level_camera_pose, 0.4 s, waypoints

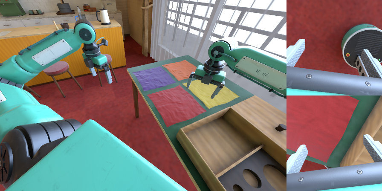R 287 361 381, 0 100 0, 83 0 -55, 110. L -218 323 446, 1 100 0, 84 -1 -55, 110. Base. Camera 533, 0 72 70, 100 0 0
R572590345500600500583500445110 L446581361501600500584499445110 B500500500

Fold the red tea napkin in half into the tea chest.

L445587362509599494586489450110
